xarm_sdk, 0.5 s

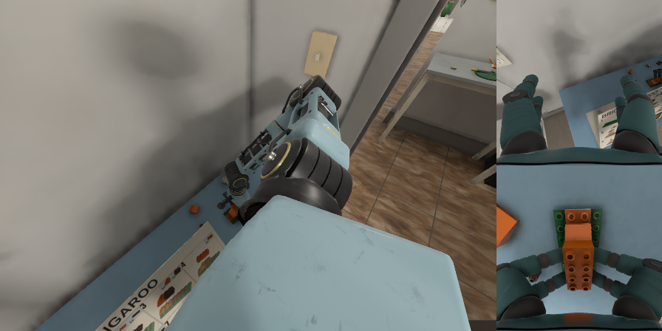R 256 -387 24, 0 -2 -100, 92 -39 1, 25, tips 19 -22 107, 19 20 107, -19 20 108, -19 -21 108. L 421 239 437, 63 -52 -58, -63 -78 1, 112, tips 19 66 131, 19 -66 131, -19 -66 131, -19 66 131. Base. Head -67 50. Camera 80 -69 713, 25 -59 -76, -92 -39 0
right.set_servo_cartesian([255.7, -387.0, 24.1, 179.7, 1.1, 67.2])
right.set_gripper_position(193)
right.move_thumb(18.6, -21.5, 107.4)
right.move_index(18.6, 20.1, 107.2)
right.move_middle(-18.6, 20.5, 107.9)
right.move_ring(-18.6, -21.0, 107.6)
left.set_servo_cartesian([421.3, 239.0, 437.3, 178.6, -54.8, -37.7])
left.set_gripper_position(850)
left.move_thumb(18.6, 66.1, 131.0)
left.move_index(18.6, -66.2, 131.0)
left.move_middle(-18.6, -66.2, 131.0)
left.move_ring(-18.6, 66.2, 131.0)
base.move(0.0, 0.0, 0.0)
head.move(-66.8, 49.8)

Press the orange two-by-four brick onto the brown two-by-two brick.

right.set_servo_cartesian([256.2, -386.5, 23.9, 179.8, 1.2, 67.3])
right.set_gripper_position(289)
right.move_thumb(18.6, -28.0, 112.0)
right.move_index(18.6, 27.4, 111.5)
right.move_middle(-18.6, 27.3, 112.0)
right.move_ring(-18.6, -27.3, 111.9)
left.set_servo_cartesian([423.1, 236.9, 437.4, 178.8, -54.7, -37.9])
head.move(-66.6, 49.8)
